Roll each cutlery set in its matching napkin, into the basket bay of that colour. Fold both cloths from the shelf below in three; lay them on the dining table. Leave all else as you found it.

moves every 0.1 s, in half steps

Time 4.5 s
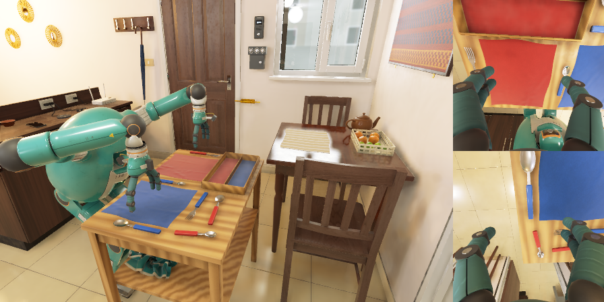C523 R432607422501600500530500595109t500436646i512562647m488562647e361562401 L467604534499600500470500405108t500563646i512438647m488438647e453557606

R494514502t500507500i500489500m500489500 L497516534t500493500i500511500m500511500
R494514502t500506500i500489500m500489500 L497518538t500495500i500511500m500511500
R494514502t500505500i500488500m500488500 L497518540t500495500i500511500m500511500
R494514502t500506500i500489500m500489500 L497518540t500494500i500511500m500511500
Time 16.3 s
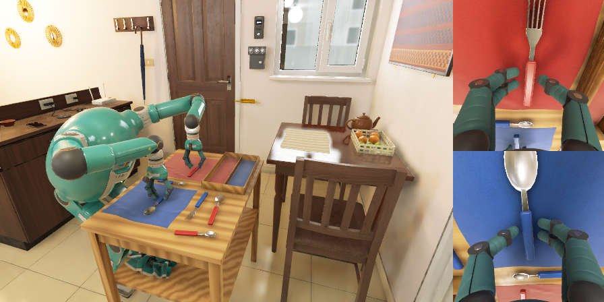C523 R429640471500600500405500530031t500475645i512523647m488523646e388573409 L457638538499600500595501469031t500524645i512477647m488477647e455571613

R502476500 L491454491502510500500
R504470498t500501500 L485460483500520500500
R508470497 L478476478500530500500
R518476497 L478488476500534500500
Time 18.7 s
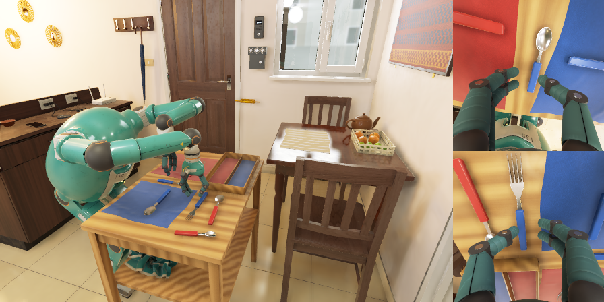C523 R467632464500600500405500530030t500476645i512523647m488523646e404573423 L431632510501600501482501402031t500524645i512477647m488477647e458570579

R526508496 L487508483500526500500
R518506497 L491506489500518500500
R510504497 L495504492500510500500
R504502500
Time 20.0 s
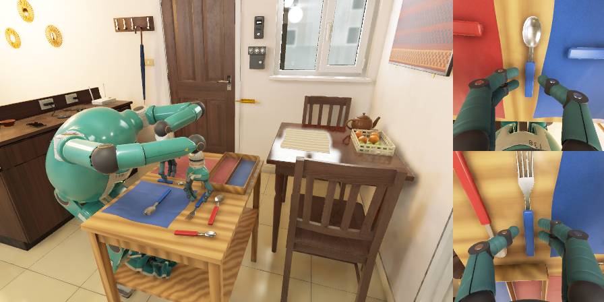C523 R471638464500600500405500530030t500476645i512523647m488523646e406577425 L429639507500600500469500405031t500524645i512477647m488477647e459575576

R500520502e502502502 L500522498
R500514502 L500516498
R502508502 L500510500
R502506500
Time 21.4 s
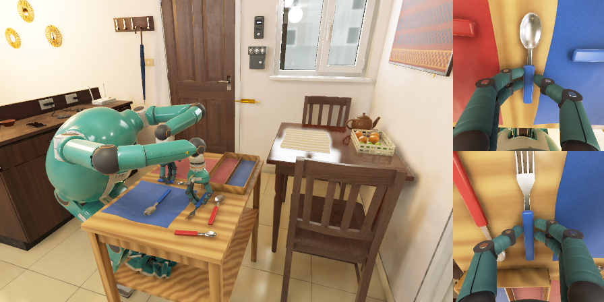C523 R471641464501600500405501530017t500482646i512516647m488516647e407577425 L429642507500600500469500405015t500517646i512485647m488485647e459577575

Rt500506500i500495500m500495500 Lt500494498i500505498m500505498
Rt500502499i500495500m500495500 Lt500488495i500508496m500509496
Rt500505498i500497499m500498499 Lt500482492i500511494m500511494
Rt500512495i500493497m500494497 Li500511495m500511495
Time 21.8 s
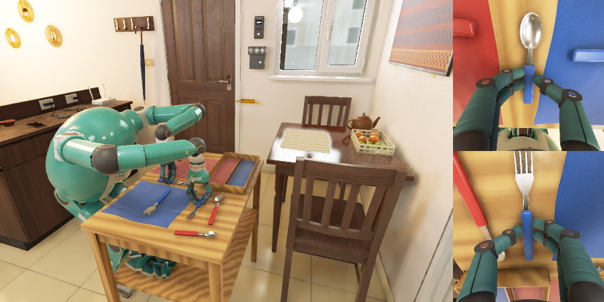C523 R471641464501600500405501530015t500482646i512514647m488514647e407577425 L429642507500600500469500405013t500516645i512486646m488486646e459577575

Rt500518492i500490495m500490495 Li500512495m500512495
Rt500518492i500488495m500489495
Rm500488495
Rt500516493
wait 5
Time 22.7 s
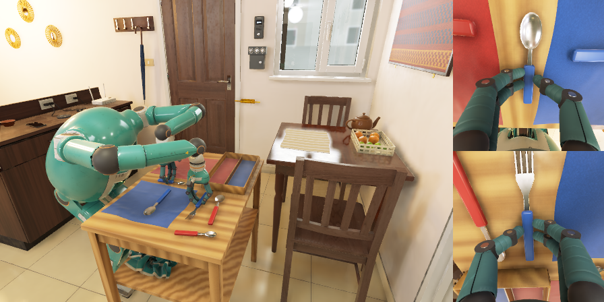C523 R471641464501600500405501530012t500484645i512514646m488514646e407577425 L429642507500600500469500405013t500516645i512486646m488486646e459577575

R498498498 L502490500500502500500
R498490498 L502478502500504500500
R496474500502500502500 L504466504500510500500e499472508
R490462501 L506458506500518500500e495470508
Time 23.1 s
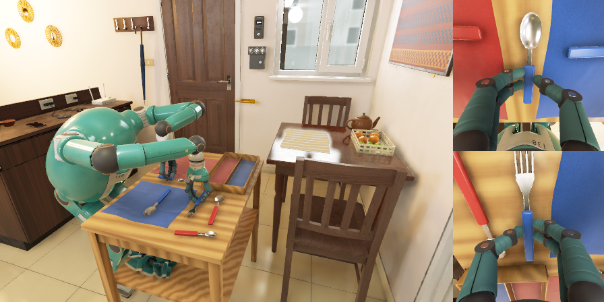C523 R470638464500600501405499530012t500484645i512514646m488514646e406577425 L430637508500600500463500407013t500516645i512486646m488486646e459574576

R472464502 L509464507500526500500
R454472506 L511474509500532500500
R444484508 L513484511502534500500
R443488511e470484474 L513486511502534500500
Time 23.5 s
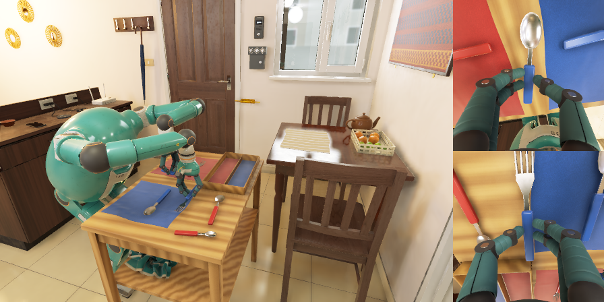C523 R460632466500600501405500530012t500484645i512514646m488514646e401573420 L432631510500600500442500418013t500516645i512486646m488486646e459571579

R443494511e472482478 L513490511500532500500
R441496511 L513492511500532500500
R441502511 L513494509500534500500
R440506509 L513496509500534500500
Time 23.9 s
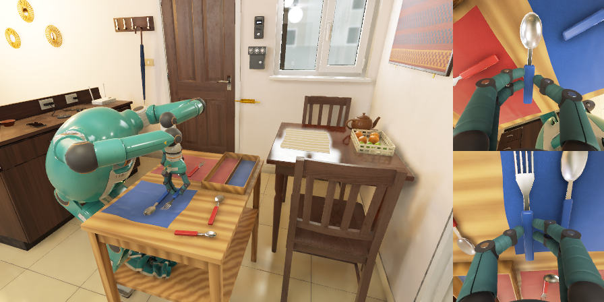C523 R447632468500600500405500530012t500484645i512514646m488514646e395570415 L435629512500600500423500436013t500516645i512486646m488486646e459571583

R442508509 L513498509500532500500
R444512508 L513498509500532500500
R456520507 L513498509500530498500
R468526506 L511500507502526498500
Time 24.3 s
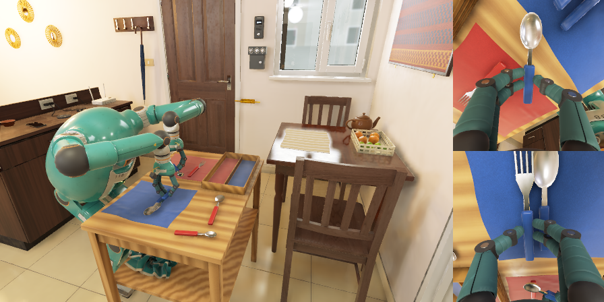C523 R436635469500600501405500530012t500484645i512514646m488514646e390571411 L438629514500600500410500456013t500516645i512486646m488486646e459572586

R482524505 L506500506502518500500
R494516502 L504500502500510500500
R498508500 L502500502500506500500
L500500500500502500500
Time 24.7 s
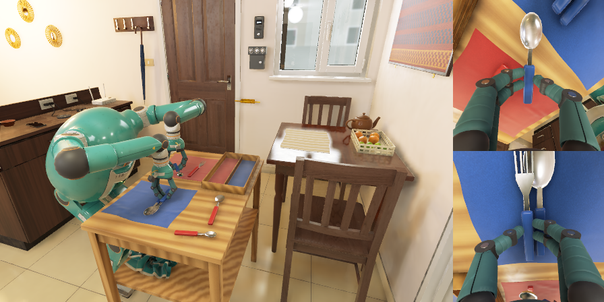C523 R434638470500600501405500530012t500484645i512514646m488514646e389573410 L439629515500600500407500463013t500516645i512486646m488486646e459573586

L500500500
hold
Rt500512496i500491497m500491497
Rt500504499i500497499m500497499
Rt500499500i500501500m500501500
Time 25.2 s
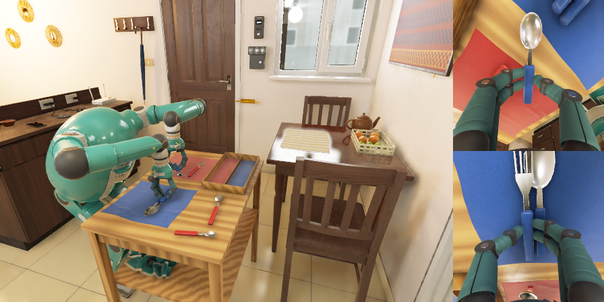C523 R434638470500600501405499530014t500483646i512514646m488514646e389573410 L439629515500600500407500462013t500516645i512486646m488486646e459573586

R500500500498500500500t500498500i500502500m500502500
R500498500t500497499i500504500m500503500
Rt500497499i500505500m500505500
R500500500500502500500t500494500i500509500m500509500
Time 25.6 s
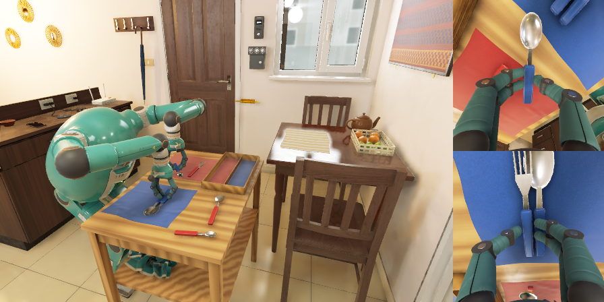C523 R434638470499600500405500531021t500480645i512518646m488518646e389572410 L439629515500600500407500462013t500516645i512486646m488486646e459573586

Ri500506500m500507500
Rm500504500
hold
hold
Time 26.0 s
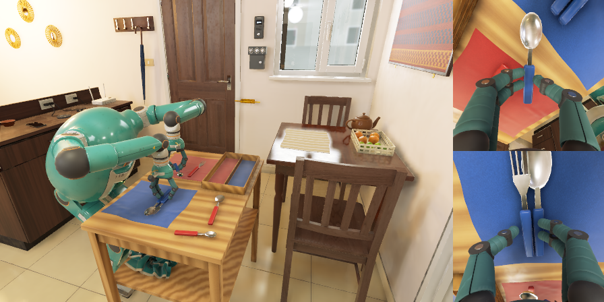C523 R434638470499600500405500531030t500476646i512523646m488523646e389572410 L439629515500600500407500462013t500516645i512486646m488486646e459573586

R502490500 L500500500500502500500
R504480498 L500500500500506500500
R511466493500498498500e494480500 L500498498500510500500
R523458486e496480502 L500498496500514502500
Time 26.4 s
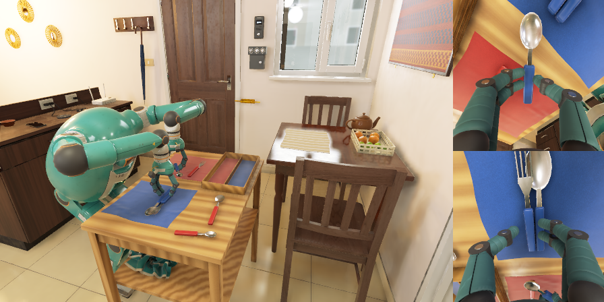C523 R436633469500600500405500530031t500475646i512523646m488523646e389570410 L439629514500600500405500468013t500516645i512486646m488486646e459573586

R542466473500498500500e502490504 L500500494500518502500
R561480461500496500500e511494509 L499500490500520500500
R569490456500494500500 L499500486500520500500
R569492458 L499500484500520500500e499496486
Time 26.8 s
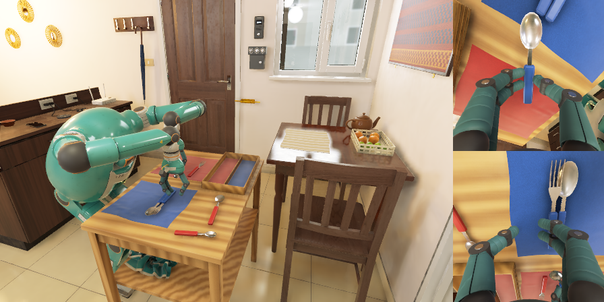C523 R450628460500600500404500527031t500475646i512523646m488523646e391569412 L438629512499600500402499482013t500516645i512486646m488486646e459574584

R571496462500496498500 L498500480500522500500
R574500466500494498500 L498500476500522500500
R576504470498494500500 L496502472500520500500
R578506474498496500500 L495500466500520500500
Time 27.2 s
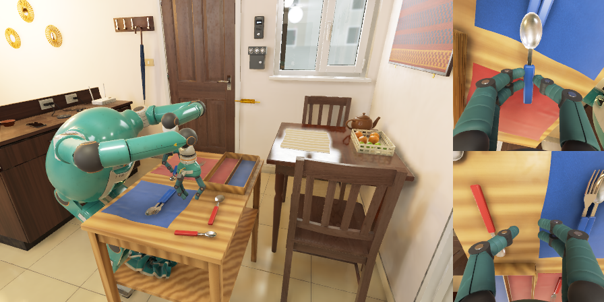C523 R466628453499600500403499524031t500475646i512523646m488523646e398571418 L438629506499600500400499499013t500516645i512486646m488486646e459574579

R579510478500496498500 L495500460500520500500
R577514478500496498500 L495502456498520500500
R569516481498496498500e542512549 L494502450498520498500
R559516485498496498500e538508549 L494502444500520498500
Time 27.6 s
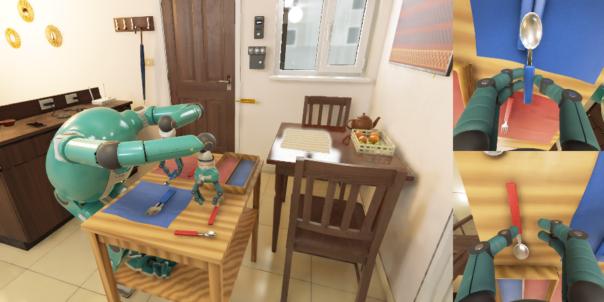C523 R482631449499600500402499521031t500475646i512523646m488523646e409575428 L437630496500600500401500514013t500516645i512486646m488486646e458575569

R541510491 L491504442500518500500
R524508494500498498500 L489508443500516500500
R512506497 L489510443500514500500
L489508443498512500500
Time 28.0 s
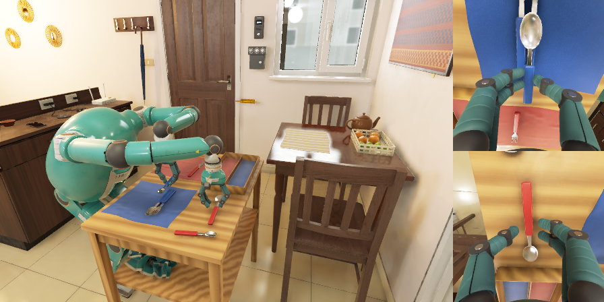C523 R487633448500600500402500519031t500475646i512523646m488523646e413577434 L435631483499600501403499526013t500516645i512486646m488486646e454576556

L490508449498508500500
L493508456500506500500
L495504468500504498500
L497502482498504498500
